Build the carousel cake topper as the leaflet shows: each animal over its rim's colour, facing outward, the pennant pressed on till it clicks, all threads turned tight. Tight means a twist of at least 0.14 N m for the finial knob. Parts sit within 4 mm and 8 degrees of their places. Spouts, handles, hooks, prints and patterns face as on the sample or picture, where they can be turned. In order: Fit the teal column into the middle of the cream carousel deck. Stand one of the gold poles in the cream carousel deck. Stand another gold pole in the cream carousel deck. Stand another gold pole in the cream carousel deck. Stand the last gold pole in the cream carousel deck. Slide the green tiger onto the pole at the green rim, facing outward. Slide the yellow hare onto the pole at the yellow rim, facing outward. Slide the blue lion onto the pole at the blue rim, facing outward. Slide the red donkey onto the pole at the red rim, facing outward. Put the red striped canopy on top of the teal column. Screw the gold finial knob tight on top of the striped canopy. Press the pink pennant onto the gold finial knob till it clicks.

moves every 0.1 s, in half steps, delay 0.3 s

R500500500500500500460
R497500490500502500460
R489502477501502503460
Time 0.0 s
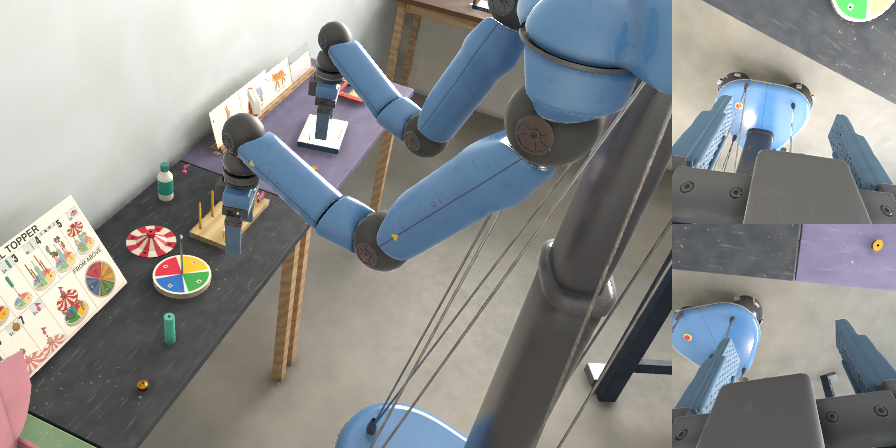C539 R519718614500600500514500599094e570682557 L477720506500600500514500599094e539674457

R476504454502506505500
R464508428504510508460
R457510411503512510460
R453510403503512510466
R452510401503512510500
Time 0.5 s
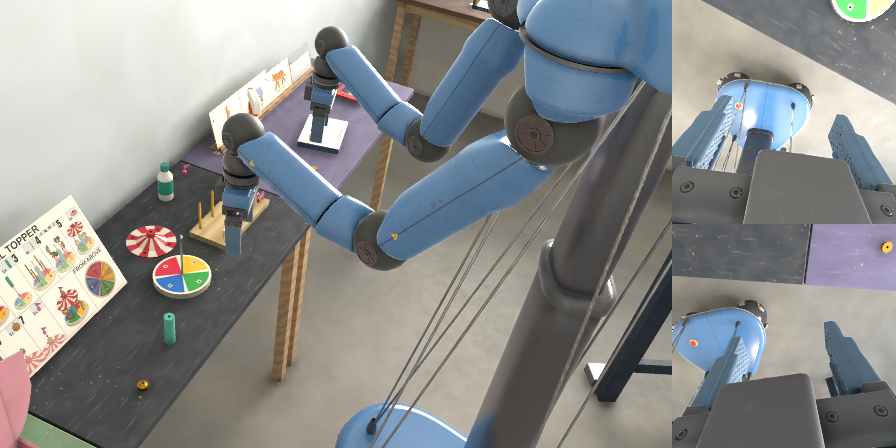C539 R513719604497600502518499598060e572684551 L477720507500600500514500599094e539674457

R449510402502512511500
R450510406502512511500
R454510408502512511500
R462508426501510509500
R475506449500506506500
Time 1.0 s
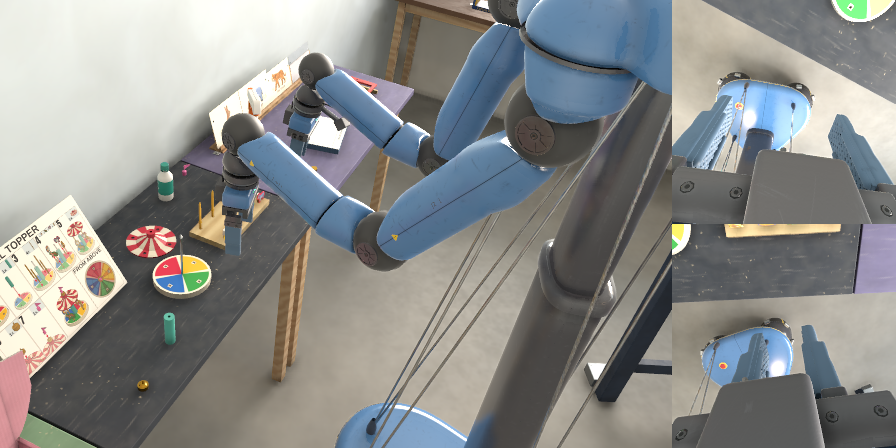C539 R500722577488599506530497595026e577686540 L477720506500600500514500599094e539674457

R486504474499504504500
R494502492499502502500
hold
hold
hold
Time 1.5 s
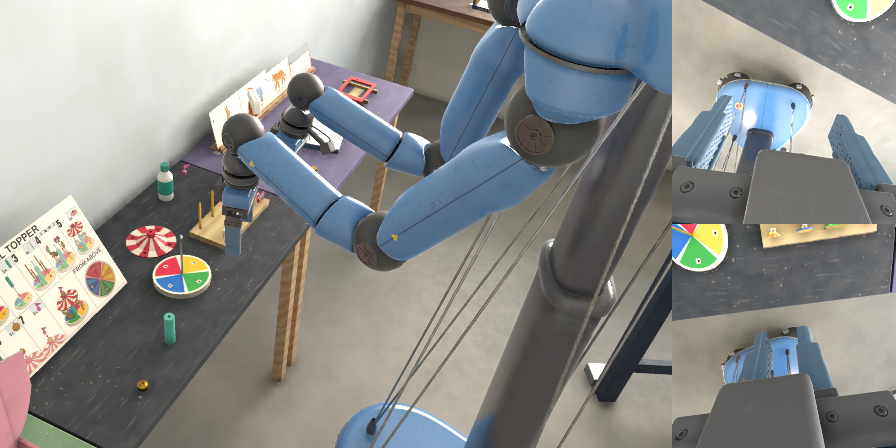C539 R494724565483598508536498593026e578686538 L477720506500600500514500599094e539674457

B502499500
B506495501
R500500500 B511490502
B517485502
B522480503
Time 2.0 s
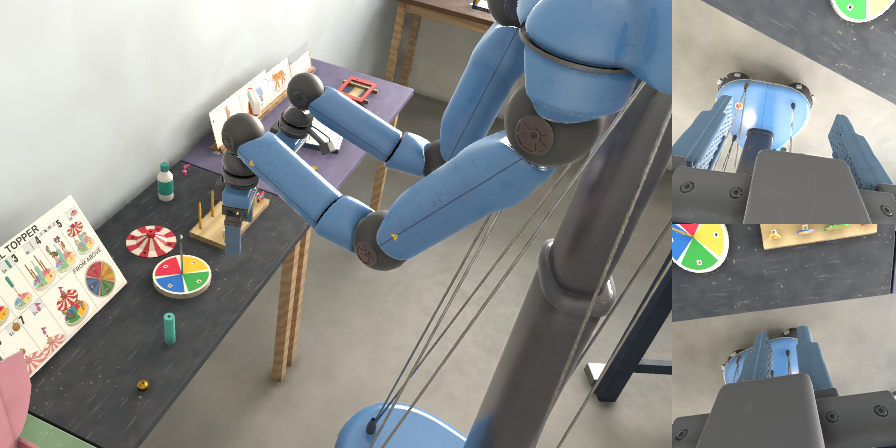C539 R493723565483598508535498593026e577686538 L477720507500600500514500599094e538674458

B526476504
B530474504
B532472504
B534470505
B534470505
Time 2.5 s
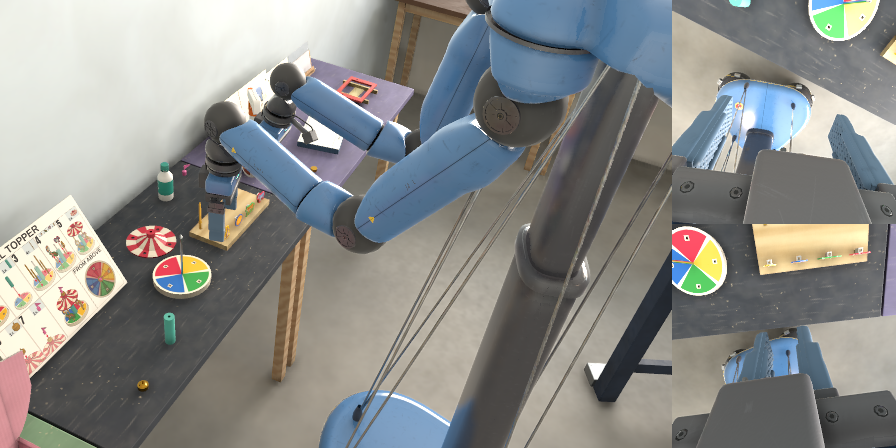C539 R481724577483598508534498594026e565686551 L465720519500600500512500599094e527674470

B534471505
B532472505
B530473504
B528475504
B524479503
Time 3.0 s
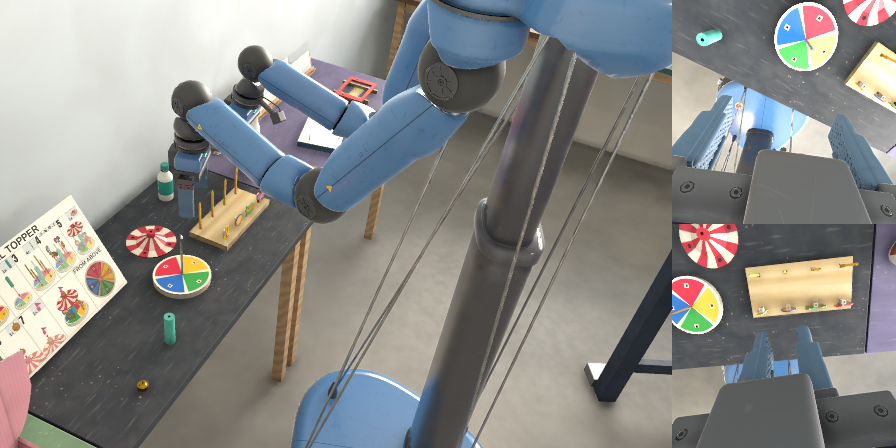C539 R463724594483598507532499595026e547686569 L448720535500600500510500599094e511674487

B519483503
B513488502
B508493501
hold
hold
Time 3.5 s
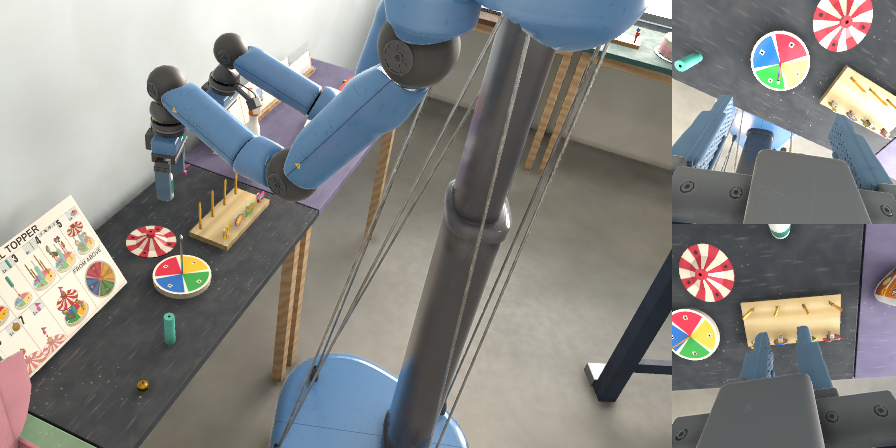C539 R450724605483598507531499595026e536686581 L436721546500600500509500600094e500674498

hold
hold
hold
hold
R499502502 L499502502
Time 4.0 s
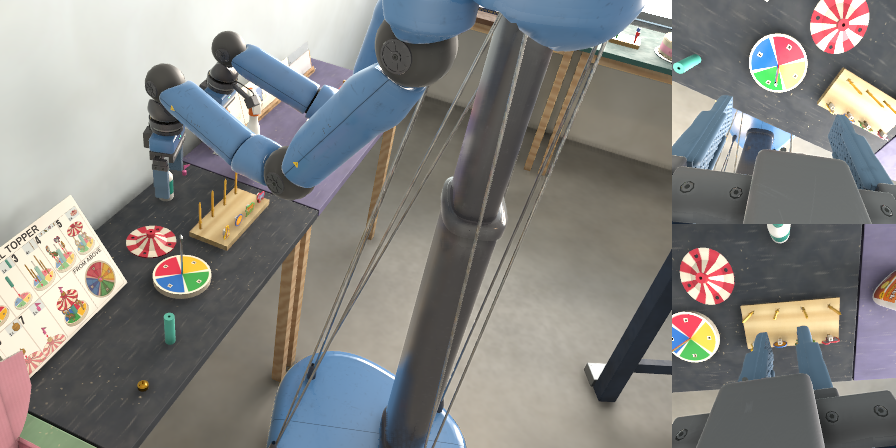C539 R451723604483598507531498595026e535686581 L437720545500600500509500600094e500674499

R500508500e500510500 L500510500e500510500
R503522499e500526500 L503522499e500526500
R501538498e500538500 L501536498e500538500
R500550500e503542499 L500548500e501542498
R500552500e503542499 L500552500e501542498
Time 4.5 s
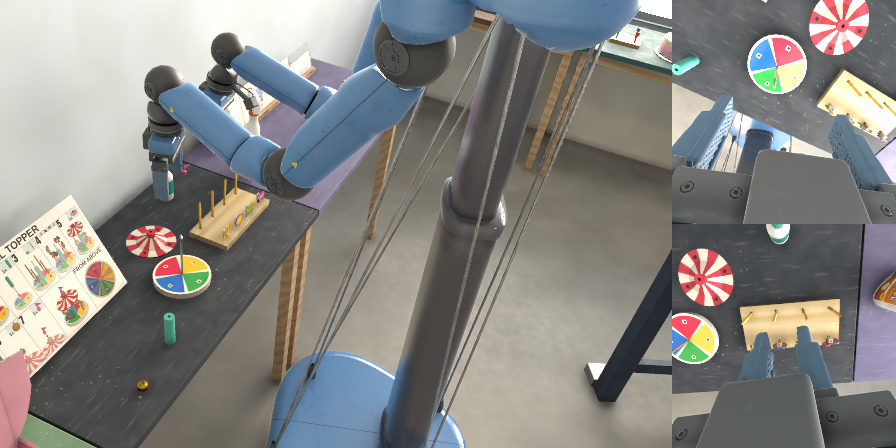C539 R450726605483598507531498595026e535689581 L436723546500600500509500600094e500677499

R500546500e503540499 L500548500e501542498
R500538500e500540500 L500538500e500540500
R500534500e500540500 L500536500e500540500
R500538500e500540500 L500538500e500540500
R500538500e500540500 L500538500e500540500
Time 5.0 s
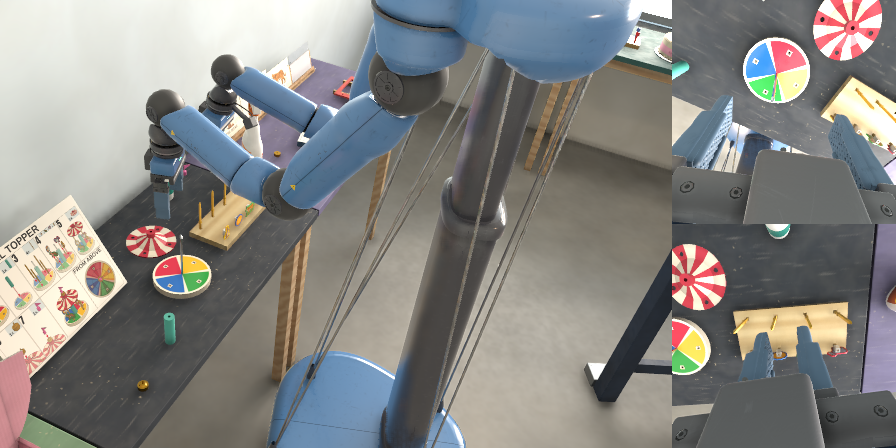C539 R450740605483598507531498595026e536700581 L436736546500600500509500600094e500688499

R500530500e497540501 L500530500e500540500
R500514500e497528501 Le499526502
hold
hold
hold
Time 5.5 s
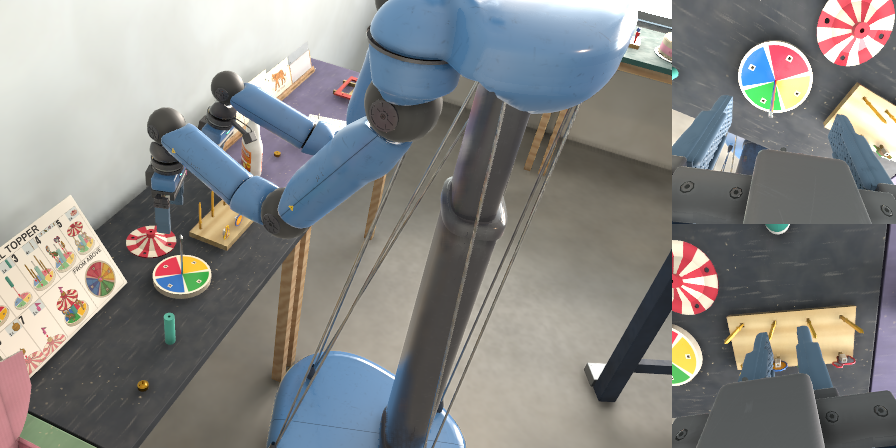C539 R450748605483598507531498595026e535711581 L436744546500600500509500600094e500698499

hold
L503504486502504501460
R500500500 L504508470503510503460
L508514448506518508460
L510518427509526511500
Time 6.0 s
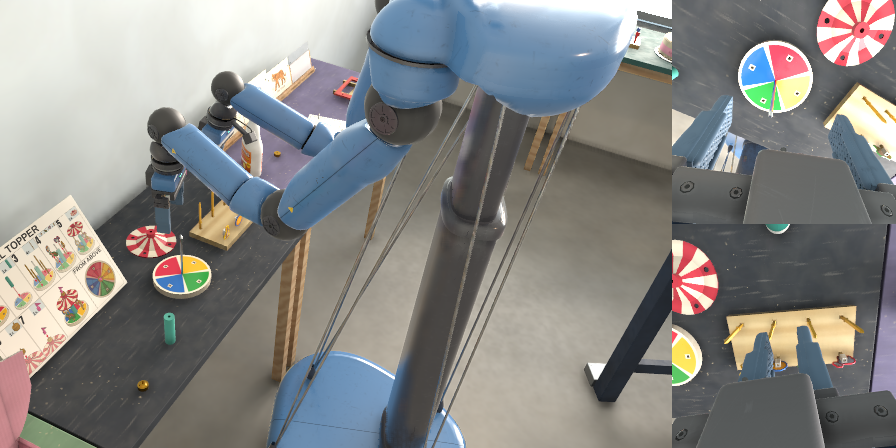C539 R450748605483598507531498595026e535711581 L436744545500600501511500599094e500699498

L513520414511530512460
L514522410508532513500
L514524410507532515500
L513524409507530515500
L513526409507530517500
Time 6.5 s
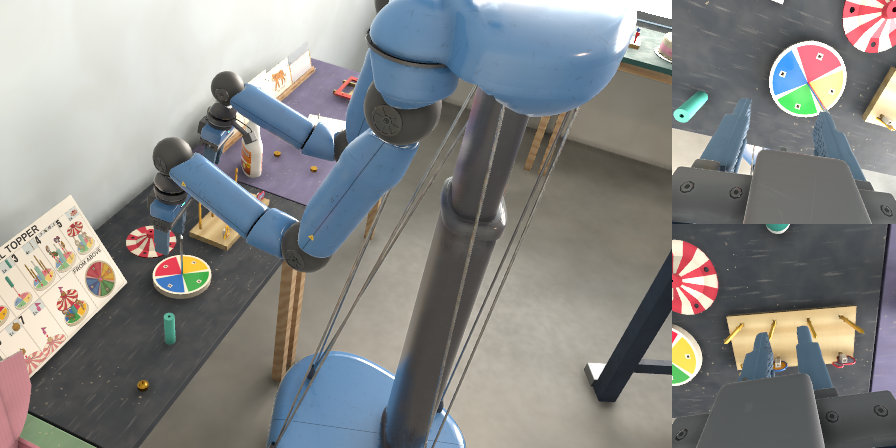C539 R450748605483598507531498595026e535711581 L439749525491599509535494594050e514707483

L514530412504532518500
L512534417504530518500
L510534427503526516500
L507530449502520511500
L503524473501512509500
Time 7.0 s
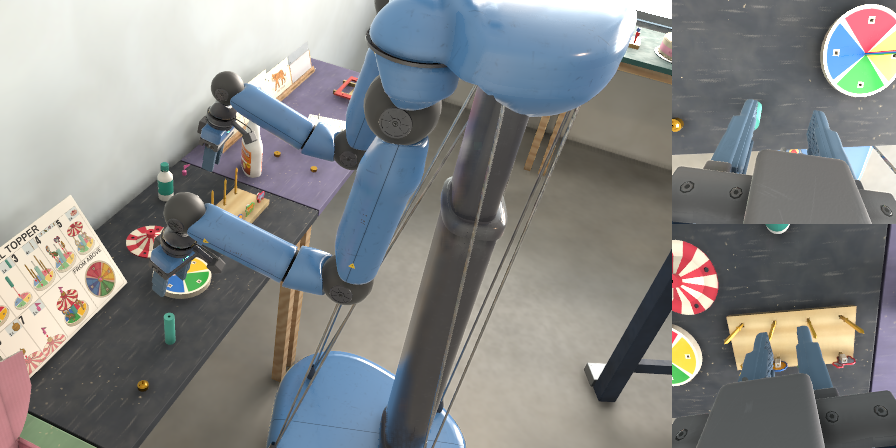C539 R450748605483598507531499595026e535711581 L443757501479596520561496579050e533711472

L501514492499506504500
L503506499
hold
hold
hold
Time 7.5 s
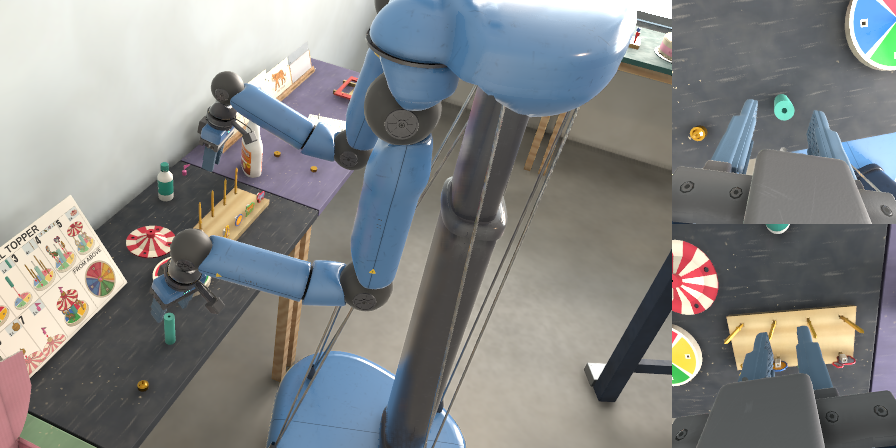C539 R450748605483598507531498595026e535711581 L444762493476594524570500572050e538711471

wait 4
L494514506
L489532513
L492540512
L495538507
L497530501
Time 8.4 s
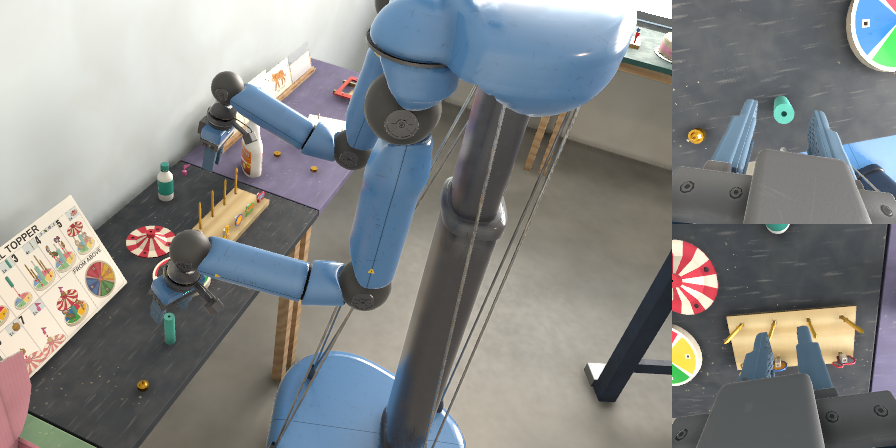C539 R450748605483598507531498595026e535711581 L443766495476594523569500572050e536711471

L500518500502502501466
L500508500
L500504500500500500500
L500502500
hold
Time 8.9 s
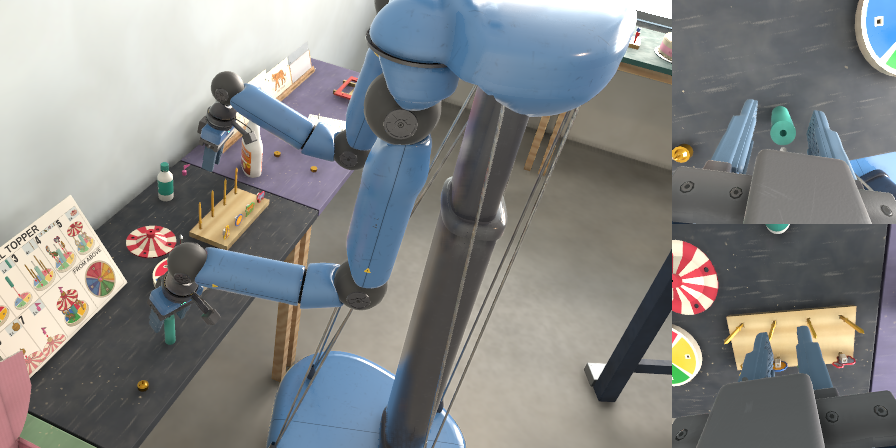C539 R450748605483598507531498595026e535711581 L442773495476594524570500571050e535711471

hold
hold
hold
hold
R500504489 L500488500500500500494
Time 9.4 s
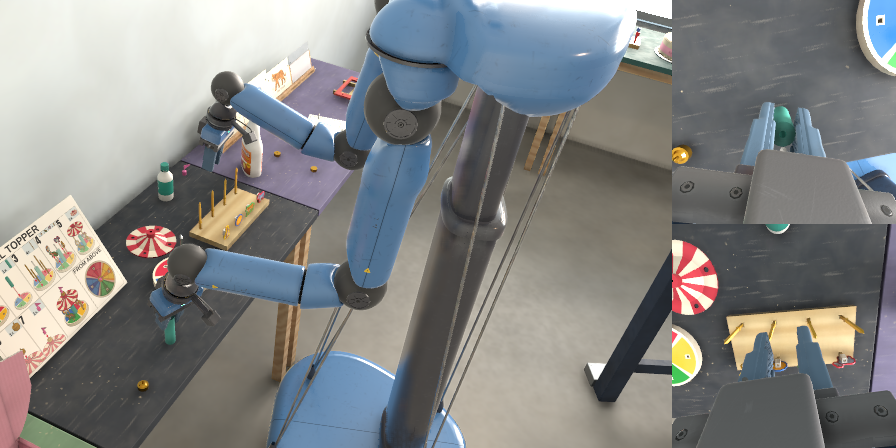C539 R450748605483598507531498595026e535711581 L442773495476594524570500571020e535711471

R497510478501502503500 L501472503
R494520458501506504500 L504454514500504500500
R493528440500508506500 L504438531500510500500
R491530433502508507500 L504430548500514500500
R491530435501508509500 L507428560500514500500
R494524451500508506500 L507430566501514498500
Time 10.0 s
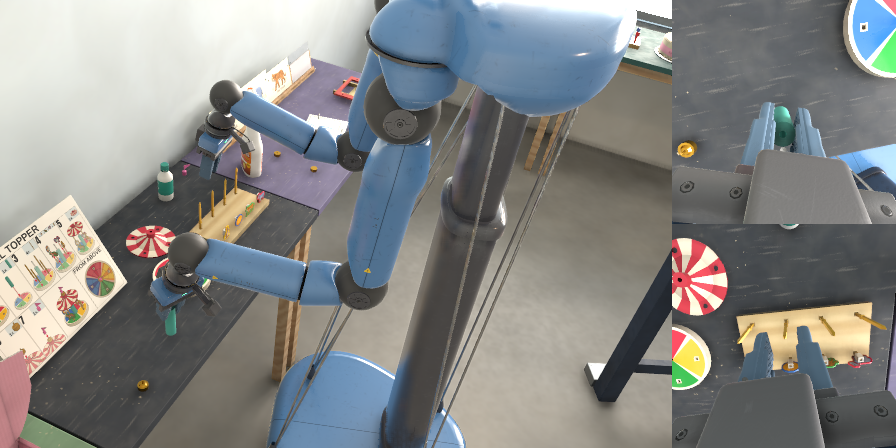C539 R449752596480598508535499594026e538711579 L443764499476594525572500569020e535711471

R497514472 L506432568501514498500
R498504487 L507438566502514501500
R499500497499500502500 L507446558502512501500
L506460542501508498500
L503476527501506498500
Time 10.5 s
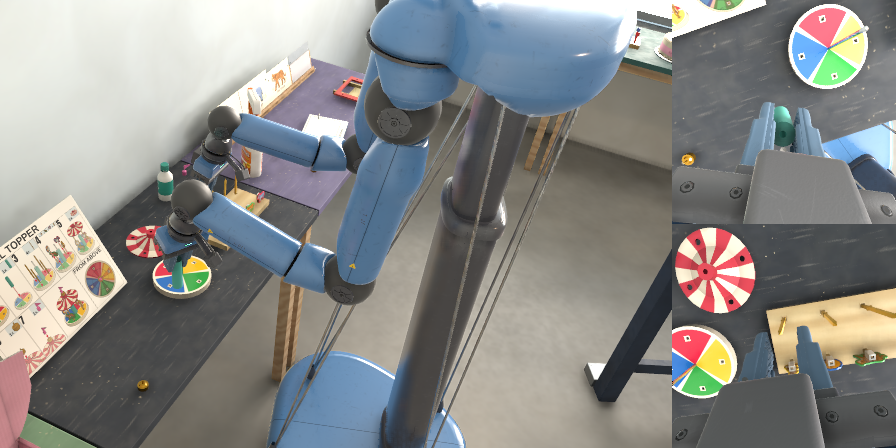C539 R448757585477597510540500592026e540711578 L444745516480594528581500559020e529711474

R500500500 L502490511
hold
hold
hold
R500484500 L498496512
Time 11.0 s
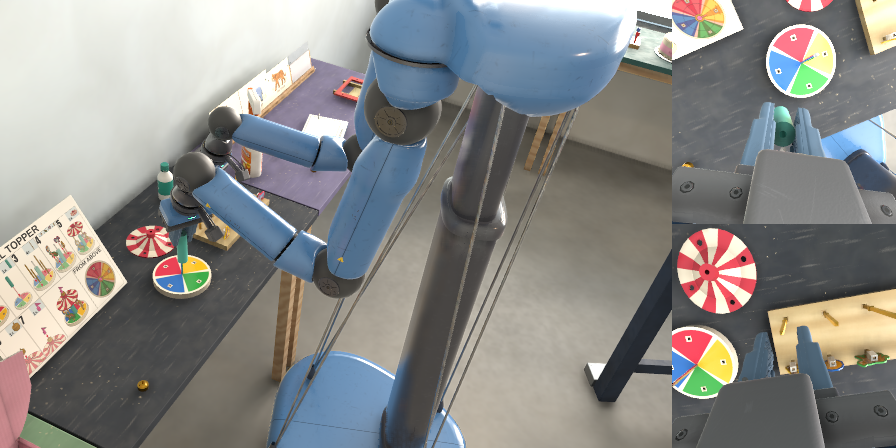C539 R447757585476597510540500592026e541711578 L445739523482594529583499555020e525710476

R500470500 L495492526
R500466500 L490488547499500502500
R500470500 L485486567
R500480500 L483488574
L486494571
L491504550
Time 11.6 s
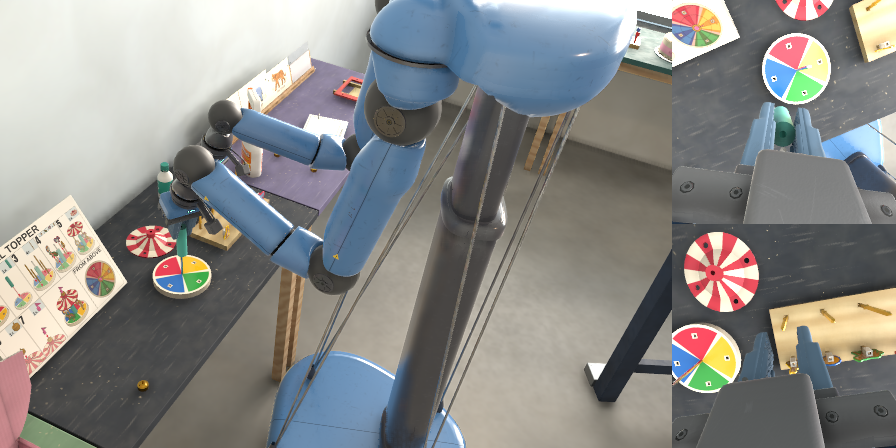C539 R447751585476596510540500592026e540711578 L444737531481594529583500555020e520709480

L496512524
L498514506
L500512500
L501512498
L500514500
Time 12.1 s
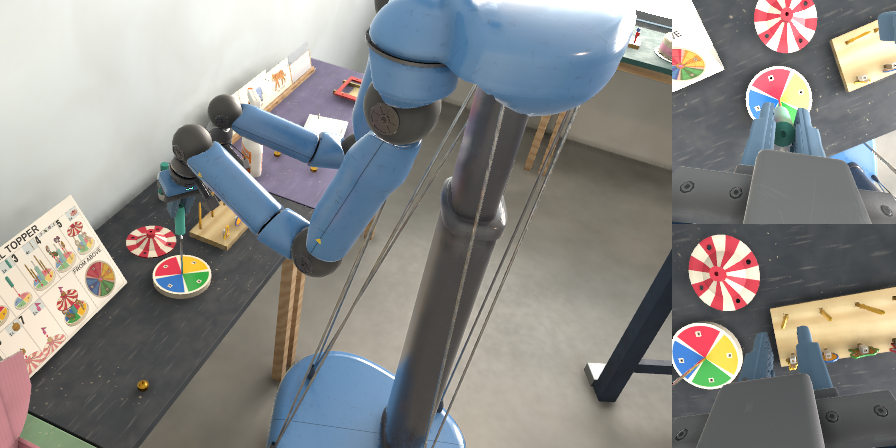C539 R447750585476597510540500592026e539711578 L441738544481594528583500555020e515707485

L500510500
hold
hold
hold
hold
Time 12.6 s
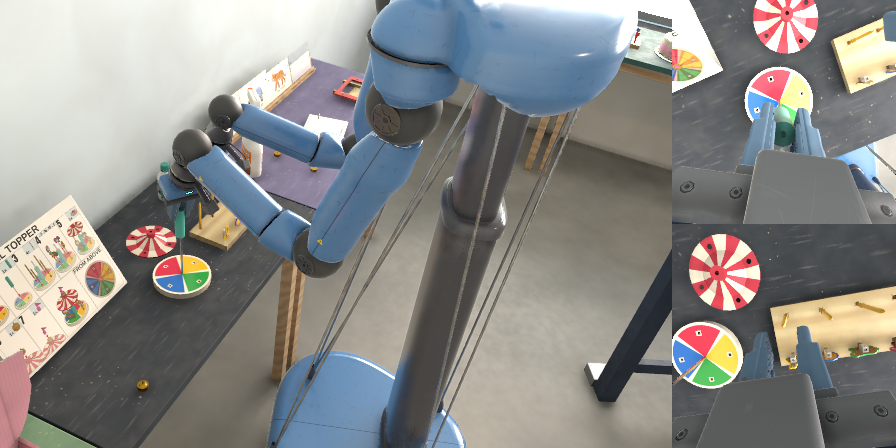C539 R448750585476596510540500592026e539711578 L441740544481594529583500555020e516707485

L500504500
L500500500
hold
L498502499
hold
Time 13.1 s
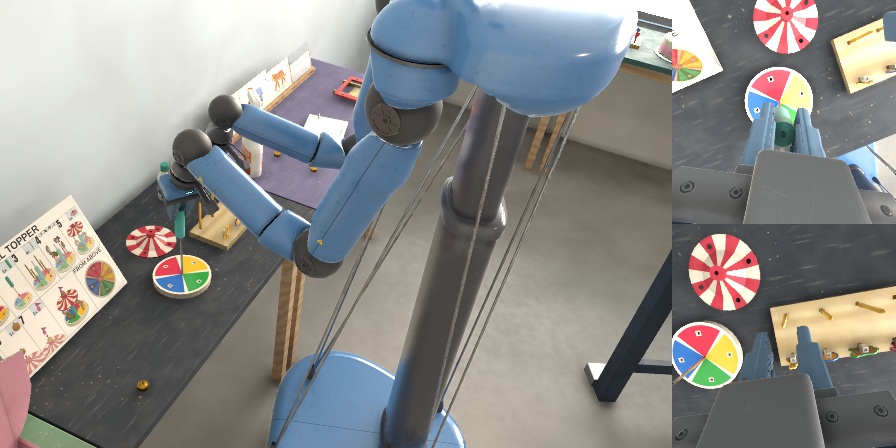C539 R448750585476597510540500592026e539711578 L441740544481594529583500555020e516708485

L501504498
hold
L503504499
hold
L504504499
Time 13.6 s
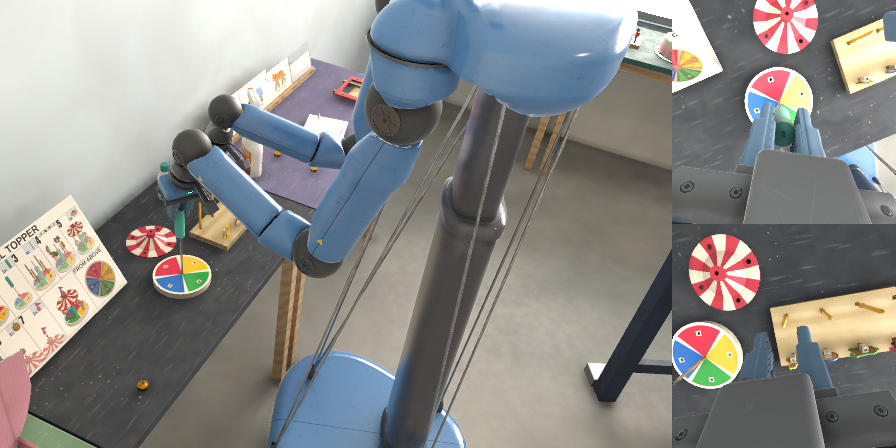C539 R448750585476597510540500592026e539711578 L440740544481594529584500555020e516708485

L504504501
hold
L501504503
L499504502
L500506500
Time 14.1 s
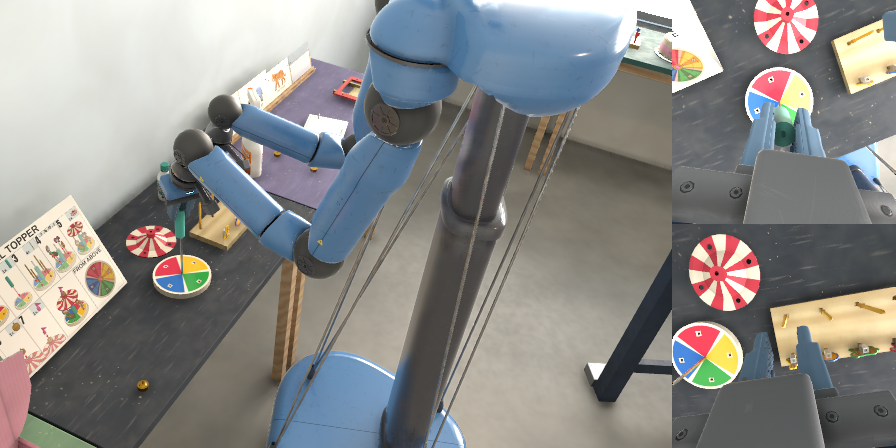C539 R447750585476597510540500592026e539711578 L441740544480594529583501555020e516708485

L500510500
hold
hold
hold
L500504500
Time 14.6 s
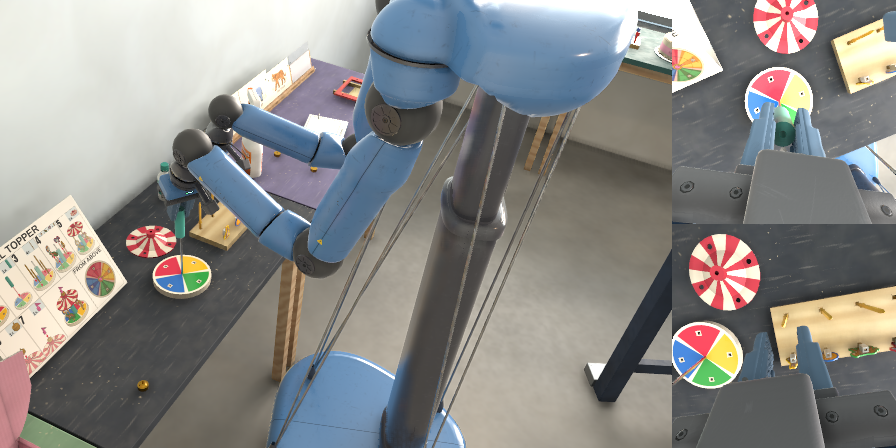C539 R448750585476596510540500592026e539711578 L441740544481594529583500555020e516707485

L500500500
L498500499
L498502499
L498504499
L499504497
L499504496
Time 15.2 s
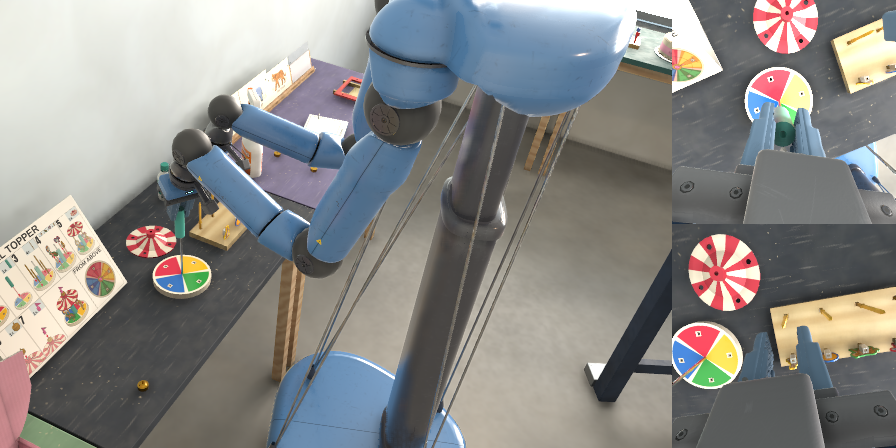C539 R447750585476597510540500592026e539711578 L440740544481594529584500555020e515707485

L501504496
L503504497
hold
L505504498
L506504500
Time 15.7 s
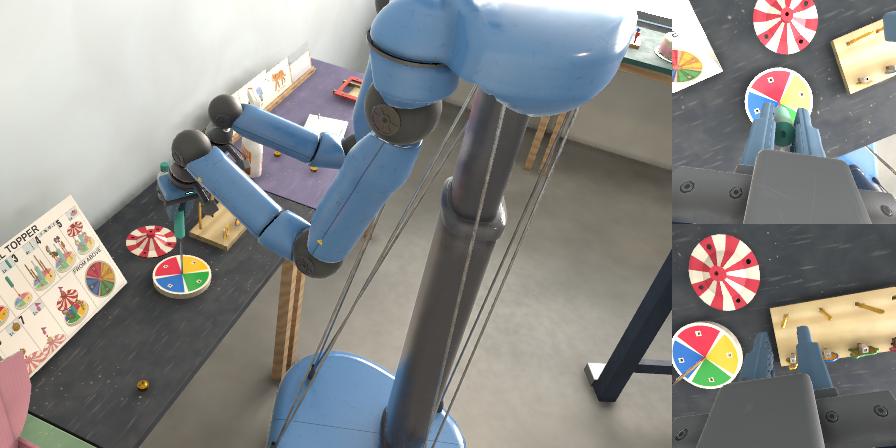C539 R447750585476597510540500592026e539711578 L440740544481594529584500555020e516708485

hold
L503504503
hold
L501504504
hold
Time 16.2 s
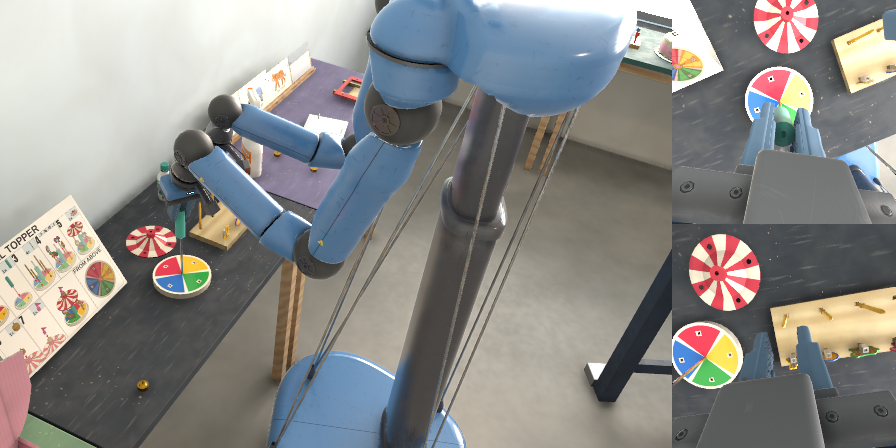C539 R447750585476597510540500592026e539711578 L441740544480594529583501555020e516708485

L497498503
L497498501
L496498499
L499502497
L501506496
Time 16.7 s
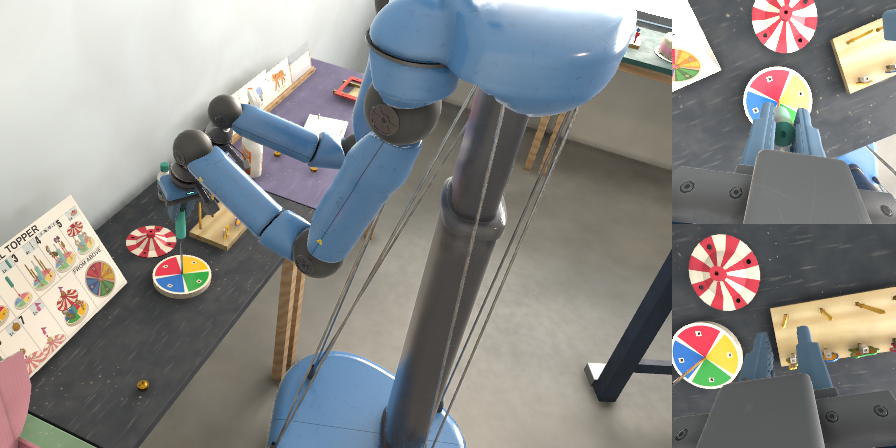C539 R447750585476597510540500592026e539711578 L441740544481594528583500555020e516707485

hold
hold
hold
L500512500
L500528500
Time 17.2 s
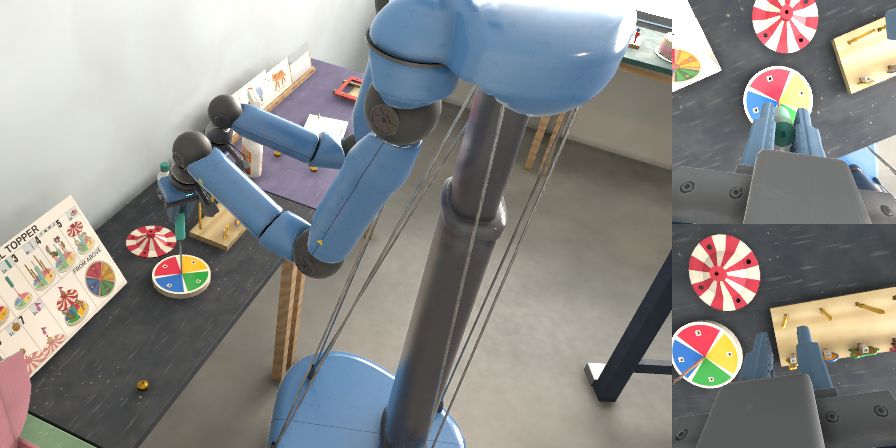C539 R447750585476597510540500592026e539711578 L441741544481594529584500555020e516708485

L500546500
L500574500
L501606498
L499626497
L492578504
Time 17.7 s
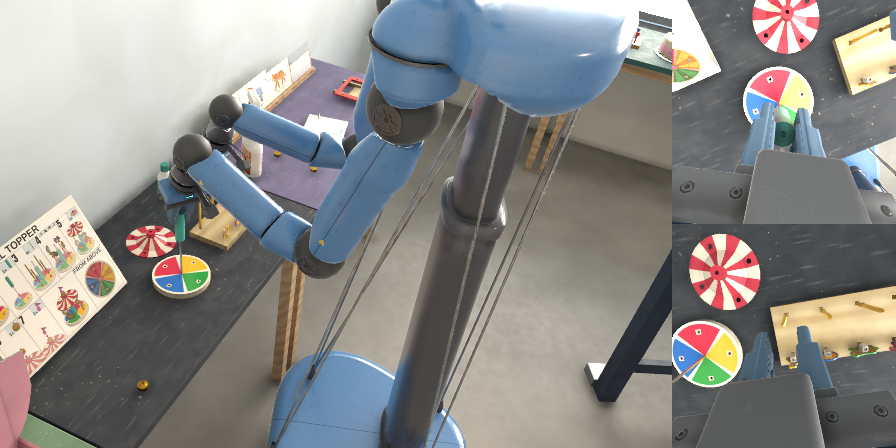C539 R448749584475596510540500592026e540711578 L440742544480593530583501555020e517707484

L500556500
L505538498499500502500
L505526498499500502530
L503516499
L500508500
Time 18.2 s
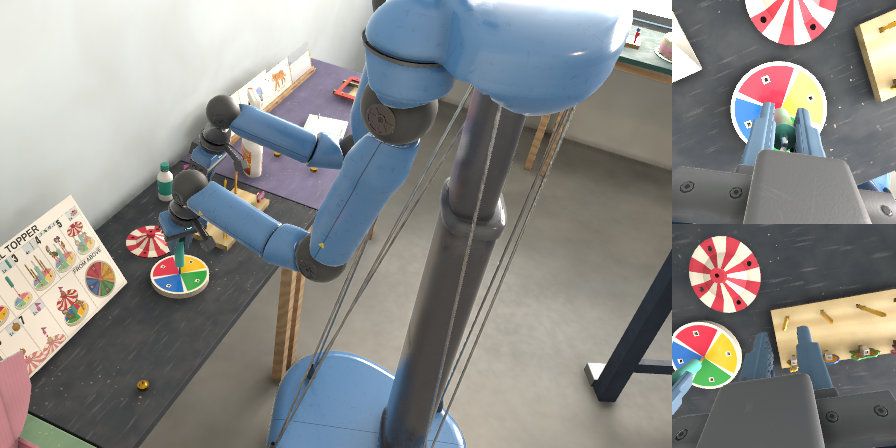C539 R447750585476597510540500592026e539711578 L440767544481594529584500555020e518708484

hold
hold
hold
hold
L500500500
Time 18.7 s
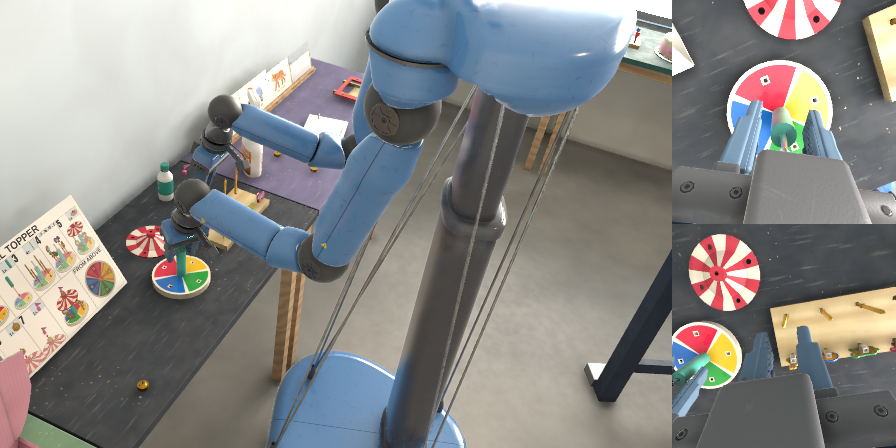C539 R447750585476597510540500592026e539711578 L440770544481594528584501555050e518708483

hold
hold
hold
hold
R500514500 L502488501
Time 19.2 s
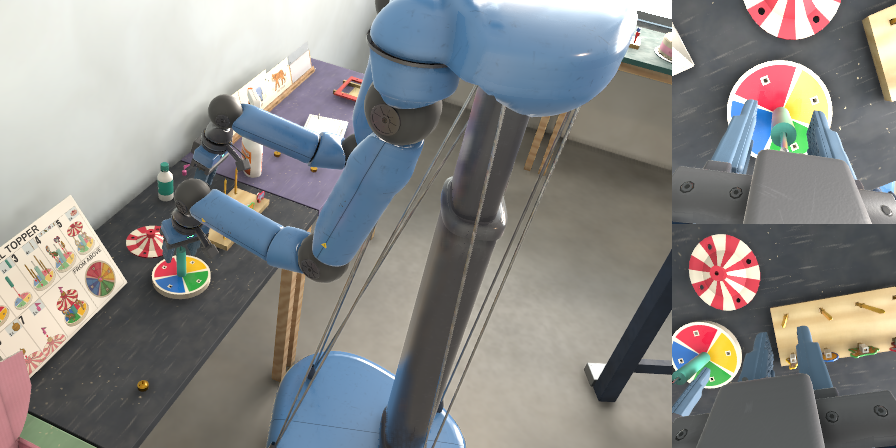C539 R447750585476597510540500592026e539711578 L440770544481594528584501555050e518708484

R500530500 L500476500
R502536501 L500456500
R500532500 L500438500
R500518500 L500426500
L501424496501498498496
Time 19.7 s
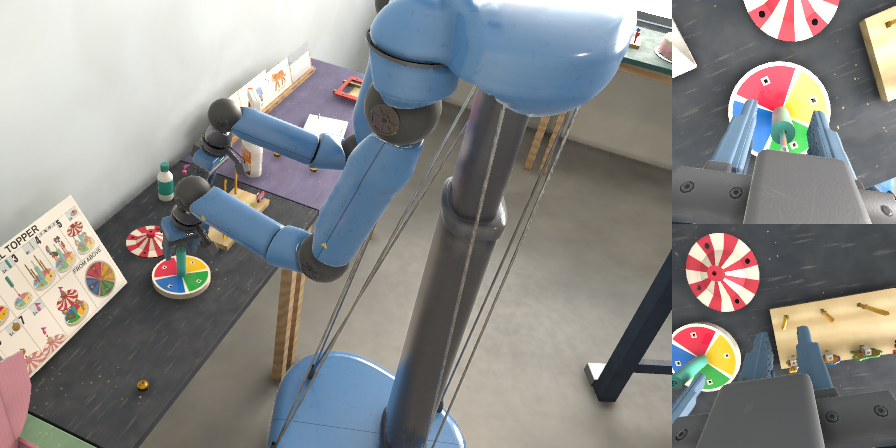C539 R447754585476597510540500592026e540711578 L440766544481594528584501555050e519708483

L500436483499492496500
L498456463499484491500
L495478435498476489500
L495498409496472486500
L495512399496470486500
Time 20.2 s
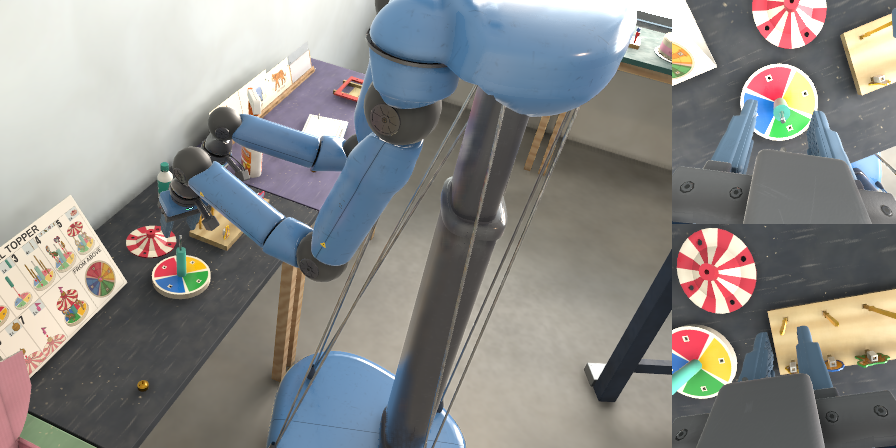C539 R447757585476597510540500592026e541711578 L440747541481594527581499559046e517708483

L494520401496468488500
L494524401494468487500
L494526401494468487500
L494530403493468489500
L494532403493468489500
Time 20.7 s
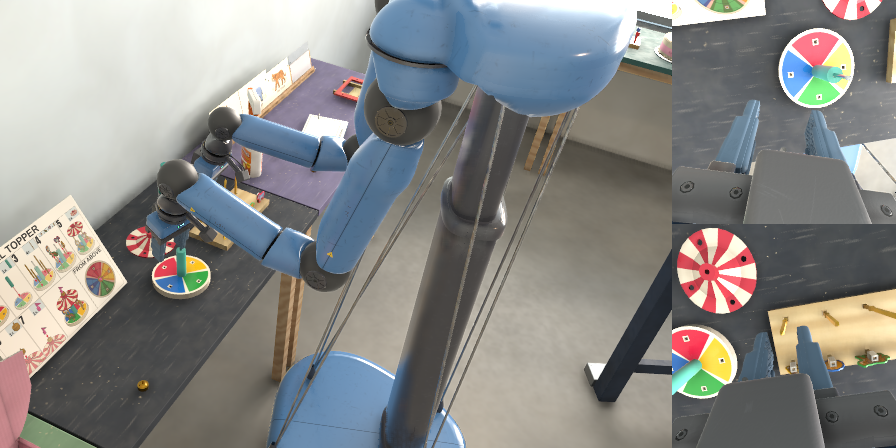C539 R447757585476597510540500592026e541711578 L439749516487597520561492579046e520710477

L496532403493468489500
L496532403493468491500
L496532403493466491500
L495532405492468493500
L494532409492470493500
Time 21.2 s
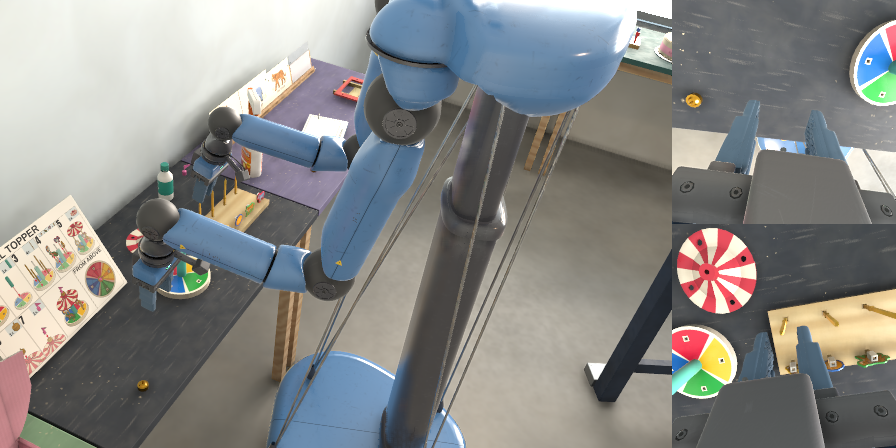C539 R447757585476597510540500592026e541711578 L438757489493599512533491594046e521710472

L495530418492472493500
L496520439493480495500
L498512463494488498500
L500504483498494499500
hold
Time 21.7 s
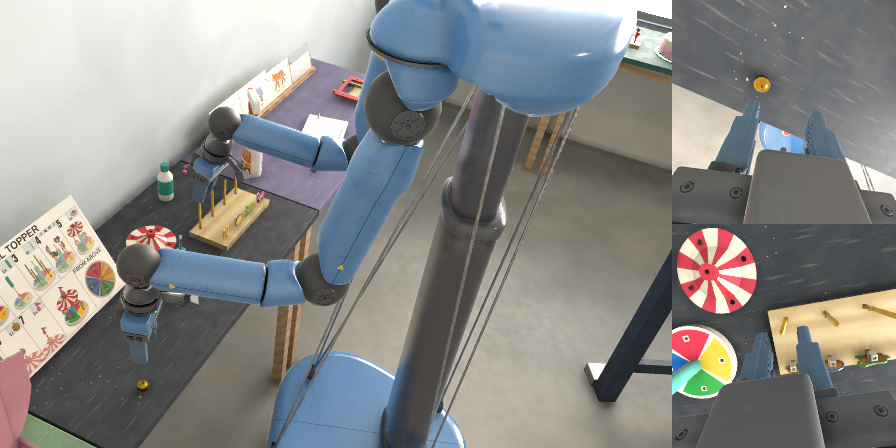C539 R447757585476597510540500592026e541711578 L436766465498600504505496600046e517709469

hold
hold
R493522502
R486542504
R488550504
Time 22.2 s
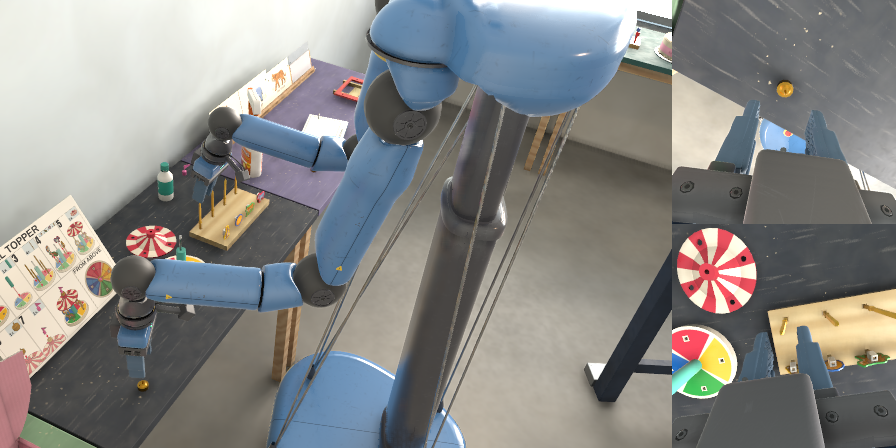C539 R447757585476597510540500592026e541711578 L436767461498600503501497600046e517709468

R493550502
R500540500
R500524500500500500474
R500512500
R500506500
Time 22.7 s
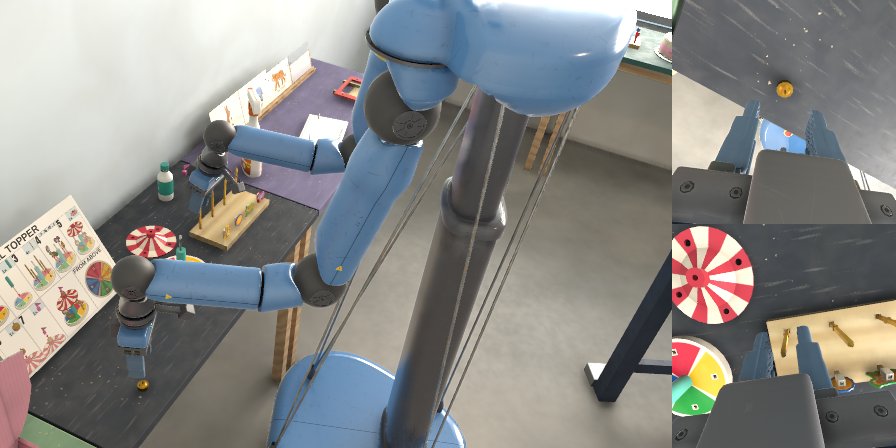C539 R445769586476597510540500592026e539711578 L436767461498600503501497600046e517709468

hold
hold
hold
hold
hold
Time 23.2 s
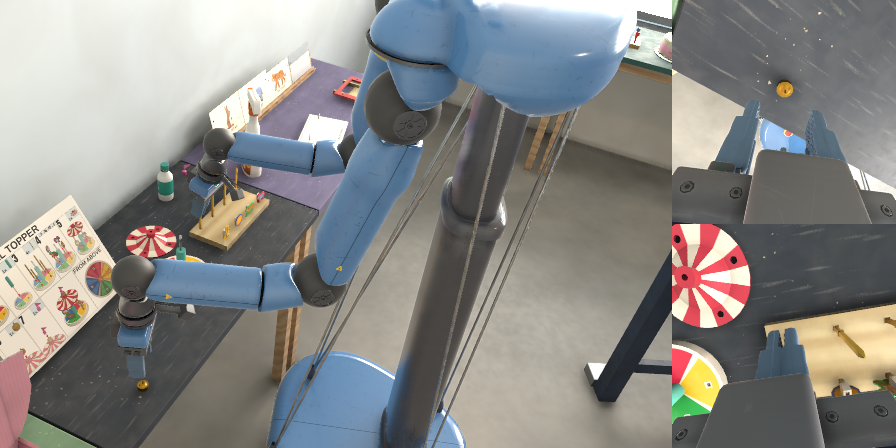C539 R445772586476597510540500592003e539711578 L436767461498600503501497600046e517709468

L500500500
R503500499
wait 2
R503480499
R499462497
R484460492
R462466482
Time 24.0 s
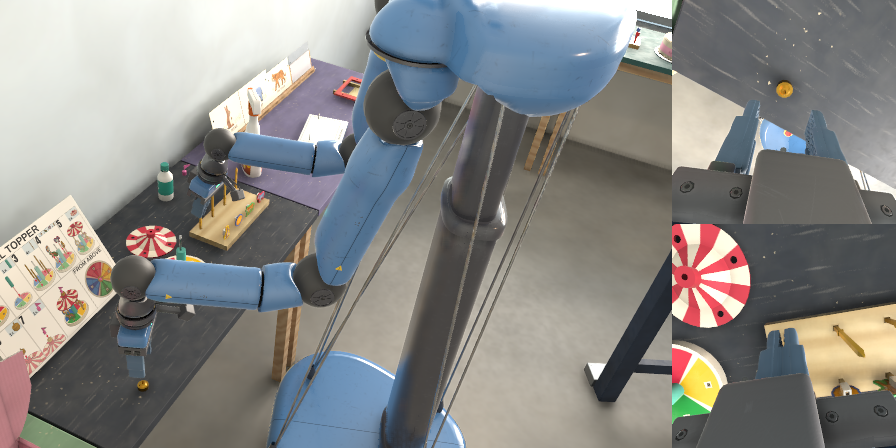C539 R445770586476596511540500592003e539711578 L436767461498600503501497600046e517709468

R442472467
R427476454
R426478438
R435480426
R452484418
